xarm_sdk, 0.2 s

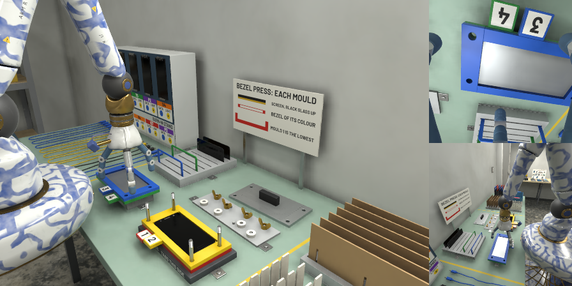R 336 69 78, -1 -1 -100, 23 97 -1, 140, tips 0 -78 146, 67 39 146, -68 39 147. Base. Camera 96 -732 473, 51 78 -35, 83 -55 -2
arm.set_servo_cartesian([336.2, 69.3, 77.9, -179.4, -0.6, 166.8])
arm.set_gripper_position(835)
arm.move_thumb(0.0, -77.9, 146.5)
arm.move_index(67.1, 38.7, 146.4)
arm.move_middle(-67.7, 38.7, 146.5)
base.move(0.0, 0.0, 0.0)

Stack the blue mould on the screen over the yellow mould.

arm.set_servo_cartesian([334.6, 72.5, 76.3, -179.8, -0.4, 168.0])
arm.set_gripper_position(837)
arm.move_thumb(0.0, -78.6, 146.4)
arm.move_index(67.1, 38.7, 146.0)
arm.move_middle(-67.4, 38.8, 146.4)
base.move(-0.1, 0.0, 0.0)
